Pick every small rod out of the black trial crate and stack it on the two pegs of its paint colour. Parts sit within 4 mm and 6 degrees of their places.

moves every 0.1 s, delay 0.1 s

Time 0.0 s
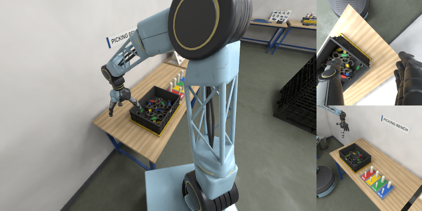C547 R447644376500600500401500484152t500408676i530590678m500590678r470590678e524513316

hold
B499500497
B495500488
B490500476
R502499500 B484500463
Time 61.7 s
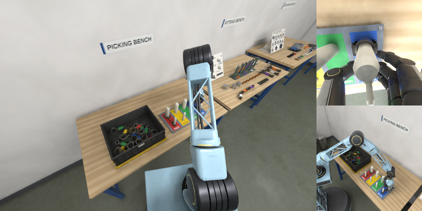C547 R591708451511599499590491542019t500470675i530528678m500513677r470515675e544561375

Rr500501500
Rm500501500r500501500
Rt500499500i500501500r500501500
Rt500498500i500503500m500503500r500503500
Rt500495500i500505500m500508500r500508501
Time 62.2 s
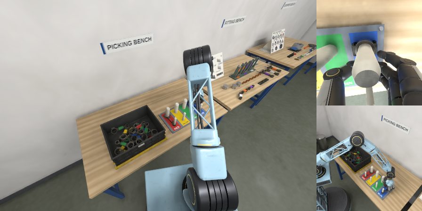C547 R591709451511599499590491542024t500468675i530531678m500515677r470518676e544562376

Rt500494500m500511500r500512502
R501500499t500497500i500501500m500513501r500510502
Ri500499500m500510500r500507501
Rt500502500i500498500m500506500
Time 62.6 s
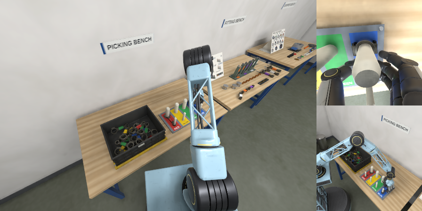C547 R592709451511599499590491542041t500463675i530534678m500527678r470529678e544562376

R500499500i500498500m500503500
Rt500503500
Ri500499500r500501500
R499500500
hold
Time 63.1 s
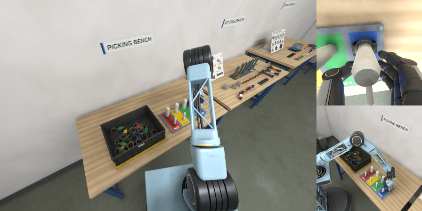C547 R592709451511599499590491542042t500466675i530532678m500531678r470531678e544562376

R499500500
hold
hold
R500488500
R500475500
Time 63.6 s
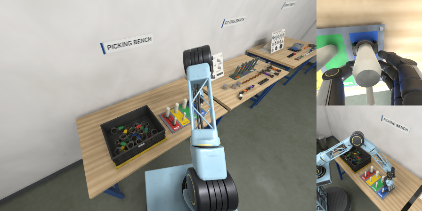C547 R591709451511599499590491542042t500466675i530532678m500531678r470532678e544562376

R500458500
R500450499
R500443500
R498442499
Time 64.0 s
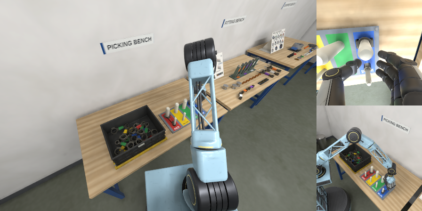C547 R591691451511599500590490542042t500466675i530532678m500531678r470532678e543553370

R493443497
R485449493499500501500t500497500i500502500m500503500r500502500
R467466484t500494500i500506500m500506500r500506500
R451484476499500501500t500491500i500509500m500509500r500509500
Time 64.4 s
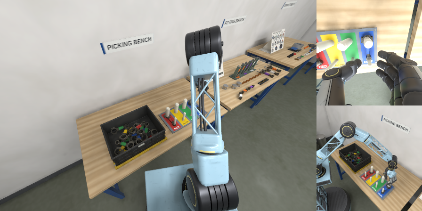C547 R587669449510599500590491542044t500465675i530533678m500533678r470533678e541541360

R442496472499500501500t500491500i500509500m500509500r500509500
R442499471500500502500
R442501471
R441500471500500502500
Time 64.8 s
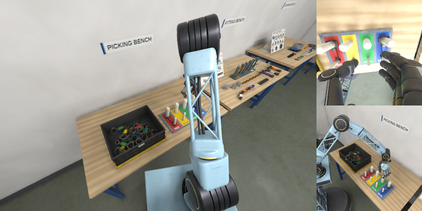C547 R564667437508600500590492542062t500456675i530542678m500542678r470542678e531532349

R440500472
R441500471499500502500
R441500471499500502500
R441500471
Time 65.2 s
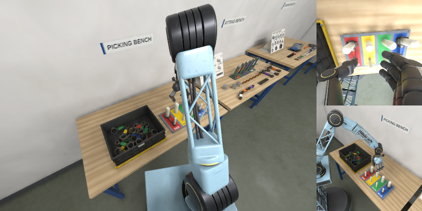C547 R540667425506600500590494542064t500456675i530543678m500543678r470542678e522525338

R441500471500500502500
R441500471
R442499472499500502500
R442500471499500502500e481495478
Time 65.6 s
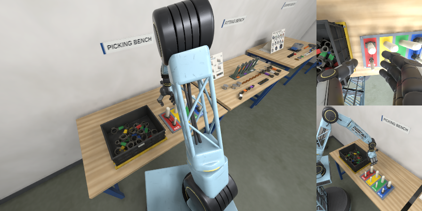C547 R516667413505600500591495542064t500456675i530543678m500543678r470543678e514521327

R441500472
R441500471500500502500
R441499471
R442500471500499502500
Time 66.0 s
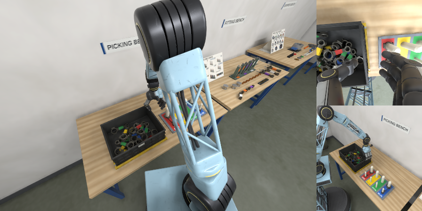C547 R492667401503600500591497542064t500456675i530543678m500543678r470543678e507519318

R444500472500499502500
R448500475500500502500
R459500480
R470500485
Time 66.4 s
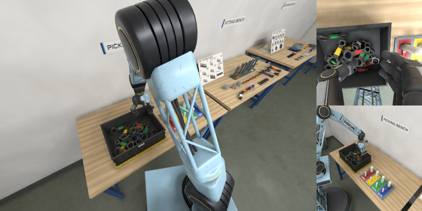C547 R469667390501600501591499542064t500456675i530543678m500543678r470543678e500519311

R484500492499500501500
hold
R500500501500500501500
hold
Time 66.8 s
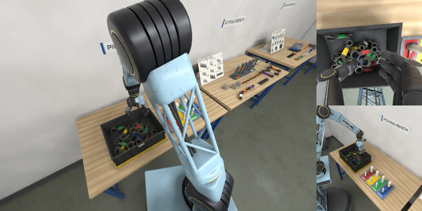C547 R463667387500600500591500542064t500456675i530543678m500543678r470543678e497519309

hold
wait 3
R501500500
R502500500
hold
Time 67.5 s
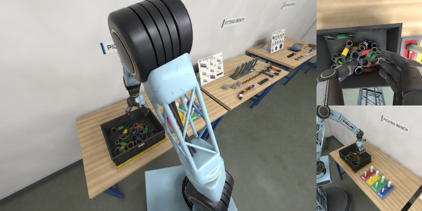C547 R463667387500600500591500542064t500456675i530543678m500543678r470543678e498519309

R501499500
hold
hold
R497501497500489501500
R492503495501477501500
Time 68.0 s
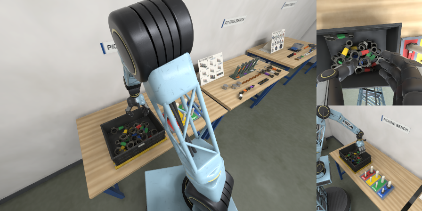C547 R464667387500600500590500543064t500456675i530543678m500543678r470543678e498519309

R489504492501465502500
R486504490501457502500
R486504489501453503500
R485504489500453503500
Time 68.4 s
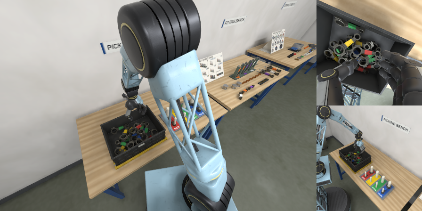C547 R459668384497600501556501583064t500456675i530543678m500543678r470543678e501518311

R484504490500453503500
R484505490499452503500
R485505490499452503500
R485505490498453503500
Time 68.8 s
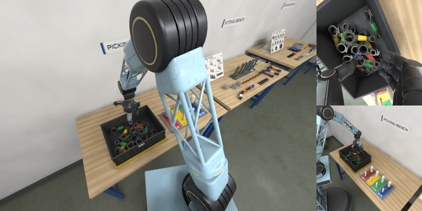C547 R452670379494600497491502600064t500456675i530543678m500543678r470543678e506518316

R484505490498453503500
R482505489497453502500
R480506487497453502500
R477507485497454501500
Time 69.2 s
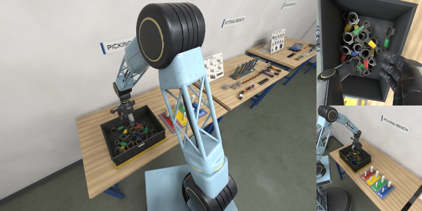C547 R445672375495599490430504572064t500456675i530543678m500543678r470543678e508521323

R476509485497461501500
R477508485498470500500e486511510
R486505490499483500500e489506504
R494501496e495502500
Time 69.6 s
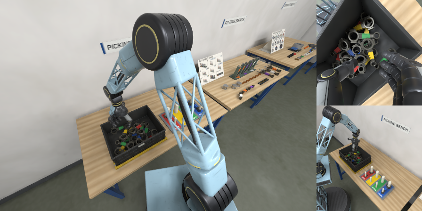C547 R436676368501599485404505528064t500456675i530543678m500543678r470543678e504526329

R500500500
hold
hold
hold
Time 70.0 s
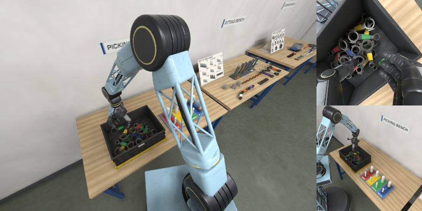C547 R435676368501599485404504526064t500456675i530543678m500543678r470543678e503527329

hold
R500508500499500499500t500503500i500497500m500497500r500497500
R499517501497499498500t500507500i500493500m500493500r500493500
R499523502497499497500t500510500i500490500m500490500r500490500
R500524502497500497500t500507500i500494500m500494500r500494500
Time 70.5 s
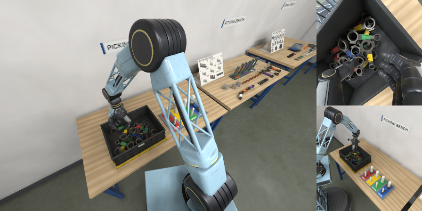C547 R435680368503598483403507525056t500459676i530539678m500539678r470538678e501529332

R500523501497500498500t500506499
R500524501497500498500t500500501i500499500
R499524501497500498500t500503500i500496500m500496500r500496500
R499522500497500498500t500505500i500497500m500497500r500497500
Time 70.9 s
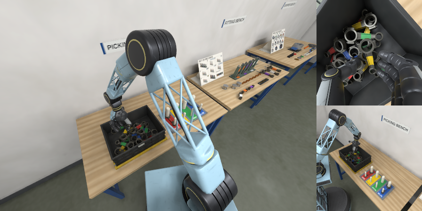C547 R435690368506597478404512525047t500464676i530534678m500534678r470534678e496536338

R500521499498499498500t500516496i500492498m500492498r500492498
R500520499t500502500i500498500m500499500r500499500
R500519497t500504500i500497500m500497500r500498500
R500517497500500500500t500494502i500501501m500501501r500501501
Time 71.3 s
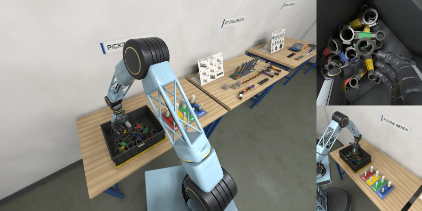C547 R435699368509597476404515524033t500473674i530529677m500529677r470529677e492543343

R500510498t500496501
R500504499
Rt500496501i500501500
hold
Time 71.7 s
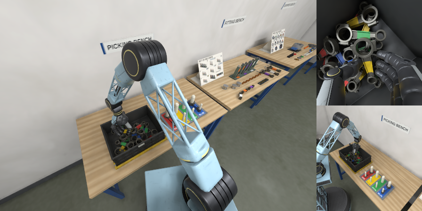C547 R435702368509597476404515524035t500470675i530529678m500529678r470530678e490545345

hold
Rt500495502
hold
Rt500495502
Rt500495502
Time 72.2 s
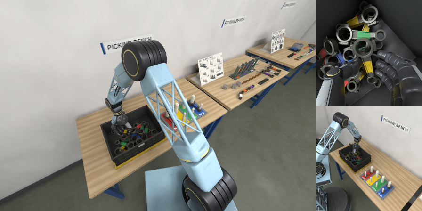C547 R435702368509597476404515524036t500470675i530530678m500529678r470530678e490545344

Rt500495502
Rt500498501i500499500m500499500r500499500
Rt500503500i500495500m500496500r500496500
Rt500504500
Ri500495500m500496500r500496500
Rt500504500i500495500m500496500r500496500
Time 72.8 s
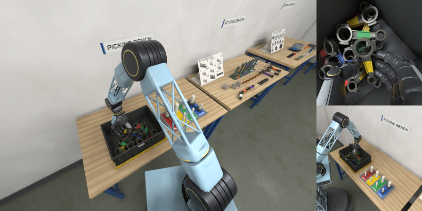C547 R435702368510597476404515523032t500471675i530526678m500526678r470527678e489545344

Ri500495500m500496500r500501500
Ri500495500m500496500r500501500
Rt500504500i500495500m500496500
Ri500495500m500496500
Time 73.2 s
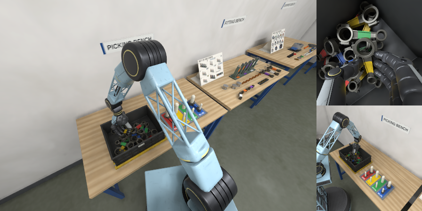C547 R435702368510597476404516524027t500472675i530521678m500522678r470526678e489545344

Ri500495500m500496500
Rt500499500i500495500m500501500
Rt500505499i500498499m500498499r500497499
Rt500515495i500494497m500493497r500492498
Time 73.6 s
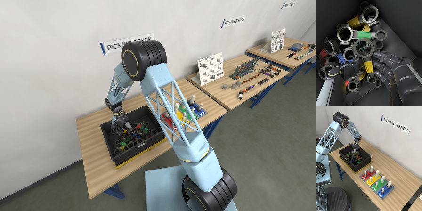C547 R435702368510597476404516524024t500472676i530517679m500519678r470526678e489545344

Rt500525491i500489495m500488496r500487496
Rt500526489i500488495m500488496r500488496
Rt500525490i500488495m500488496
Ri500487495m500488496r500488497
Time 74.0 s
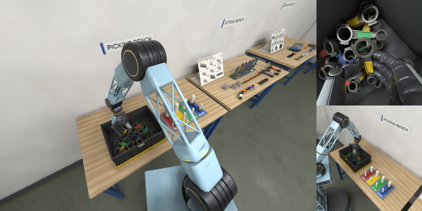C547 R435702368510597476404515524020t500475675i530516677m500518677r470524677e490545345

hold
hold
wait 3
R499493499
R500482499
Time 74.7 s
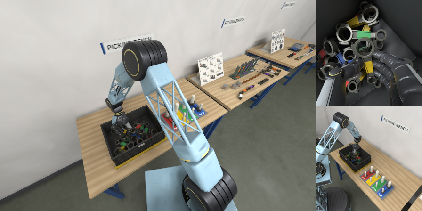C547 R435702368509597476404515524019t500475675i530516678m500518677r470523677e490545345

R501467499501500501500
R504456499503500501500
R506448500505501502500
R507447500506501502500
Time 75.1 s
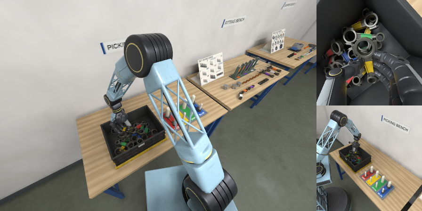C547 R436691367508597478404513524019t500476674i530516678m500518678r470524678e495537339

R507454500505500501500
R505467500503500501500
R502482500501500500500
hold
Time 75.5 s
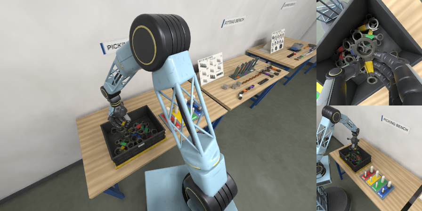C547 R438673368505599485404509525019t500476674i530516678m500518678r470524678e503525328

hold
hold
R500499500
hold
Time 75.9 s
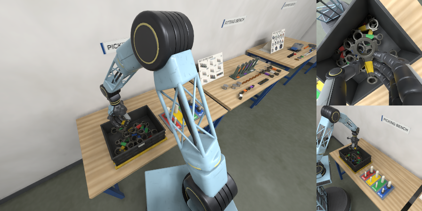C547 R438671368505599485404509525019t500476674i530516678m500518678r470524678e504525327

hold
R510499504501504500500
R522499510502510500500
R536498517503517500500
R545498521503523500500
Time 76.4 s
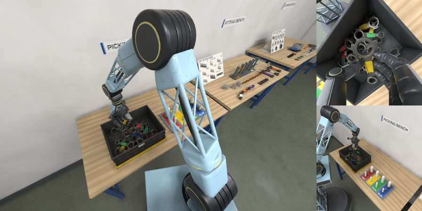C547 R442671369505599486405509531019t500476674i530516678m500518678r470524678e506524326

R553499524503528500500
R557500526503533499500
R558500527503537498500t500523491m500486495r500487495
R557500527503540498500
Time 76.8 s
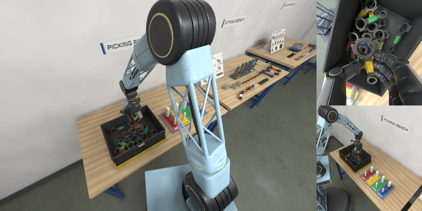C547 R462671379500599490424507565019t500476674i530516678m500518678r470524678e514519324

R558501527503542498500
R558501528502543497500
R557501527502544497500
R557501528501543497500e502502505
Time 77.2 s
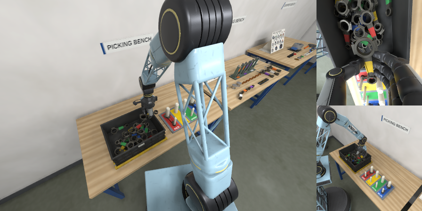C547 R486672391498600494474506596019t500475675i530516678m500518678r470523678e519518324

R557501527501543497500e500504508
R557502527500543496500e501506512
R557501528500543496500e502508515
R557501527500543496500
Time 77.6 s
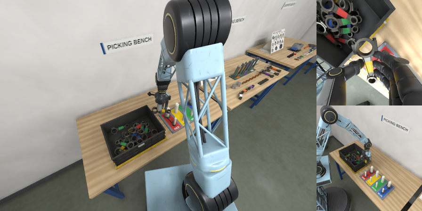C547 R509673402499600495536505593019t500475675i530516678m500518678r470523678e521519327

R556502527500541497500
R555505526499538497500
R552508525499531498500
R546512522500524498500
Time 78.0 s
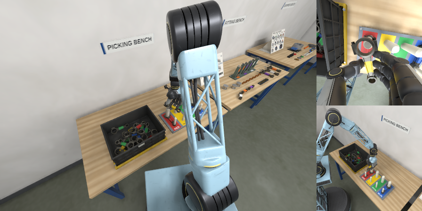C547 R532675413500600494582503557019t500475675i530516678m500518678r470523678e522524336

R538513518500516499500
R529512514500509499500
R517507508501504500500
R506502503
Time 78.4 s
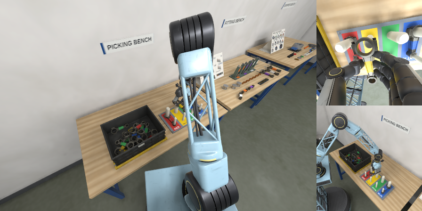C547 R548680421500600493594503534019t500475675i530516678m500518678r470523678e525531346

hold
hold
hold
hold
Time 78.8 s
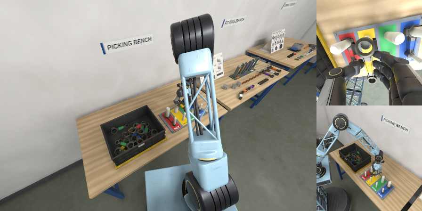C547 R550681422500600494594502533019t500475675i530516678m500518678r470523678e526531347

R499504499
R498509499500501499500
R498513499
R499513500
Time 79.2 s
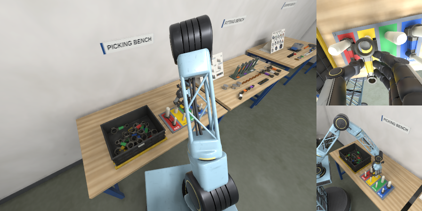C547 R549683422500600493595502532019t500475675i530516678m500518678r470523678e525532348

R500515499
R500516500
R500521500
R500526500
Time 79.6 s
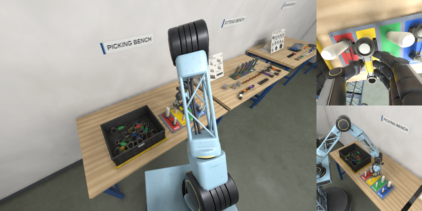C547 R549690422501600493595502532019t500475675i530516678m500518678r470523678e525535351

R500531500
R500532500
R500531499
R500529499
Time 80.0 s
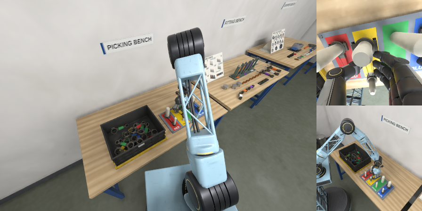C547 R549703422501600493595502532019t500475675i530516678m500518678r470523677e525542358

R500524500
R500518500t500517494i500489496m500490496r500490497
R500509500t500506498i500496499m500496499r500497499
Rt500499500i500501500m500501500r500501500
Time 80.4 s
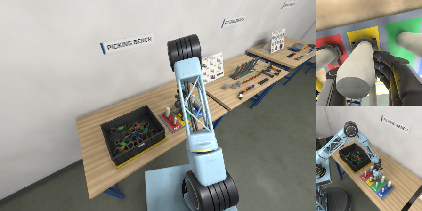C547 R549713422501600494595501532020t500475675i530515677m500518677r470524678e525549364

hold
Rm500501500r500501500
Rt500500499i500502501m500501500r500501500
Rt500498500i500505501m500503500r500503500
Rt500496500i500507501m500504500r500504500
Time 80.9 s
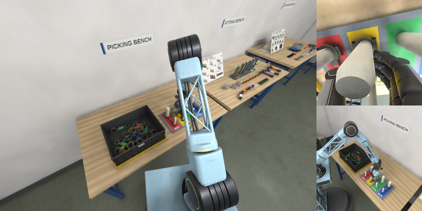C547 R549713422501600494595501532024t500473675i530516677m500520678r470526678e526548364

Ri500508501r500503500
R501501500t500499500i500508501r500501500
Rt500501500r500499500
Rt500502500i500507502
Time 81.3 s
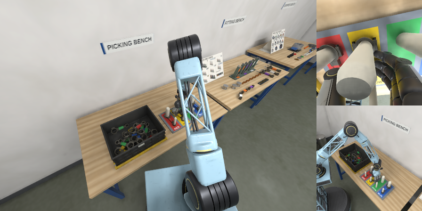C547 R549713422500600494595501532031t500470675i530520677m500524678r470529678e526549364

Rt500502500
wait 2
R502489499i500506503
R502476499
R501459500i500502501m500502500
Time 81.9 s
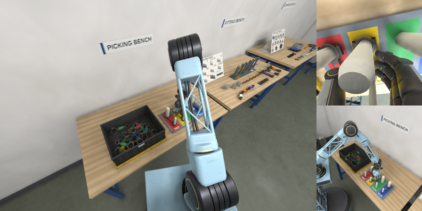C547 R549710422501600494595501532029t500472675i530526679m500524678r470528678e526548363

R498449500t500499501i500502499m500504500
R498443500t500498501m500504500
R499442499r500501500
R495443497
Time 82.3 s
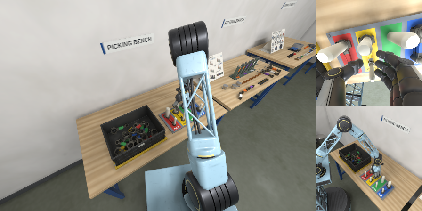C547 R549689422500600494595501532033t500471676i530528679m500527678r470528678e525537353

R487447494500501500500t500498500i500501499m500502500
R470463484t500495500i500505499m500505500r500505500
R453481475501502499500t500491500i500508500m500508500r500508500
R443495470501502498500t500489500i500510500m500510500r500510500
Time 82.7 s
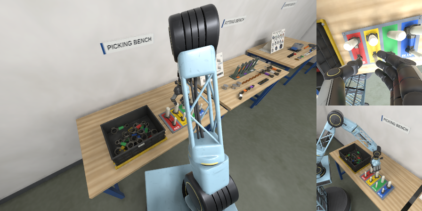C547 R541671418500600495595501531040t500468676i530531678m500531678r470531678e523525339

R441498469501502498500t500488500i500511500m500511500r500511500
R443500469501503499500
R443500469501503499500t500495500
R442500468501502499500
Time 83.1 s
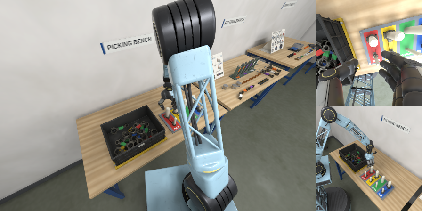C547 R518670405503600498596498527063t500456676i530542678m500542678r470542678e514520326

R441500468501502499500
R441500469501502499500e475498473
R442500469501502498500
R442500469501502498500
